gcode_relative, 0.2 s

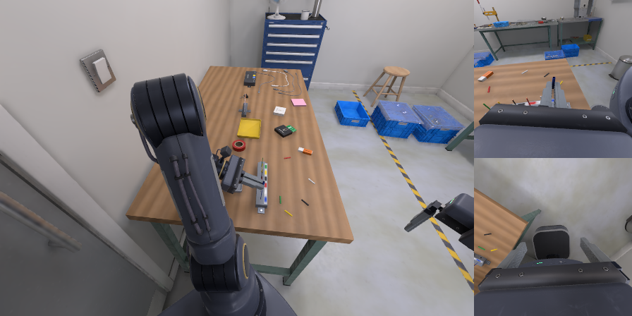R 443 -49 991, 0 0 -100, 0 -100 0, 110. L 285 335 901, 66 -68 -33, -74 -66 -14, 4. Camera 17 69 1397, 39 58 -71, 83 -56 0

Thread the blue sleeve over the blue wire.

T2 G91 G1 X-2.8 Y-0.1 Z-4.5 A-5.7 B1.6 C5.0 S0.3
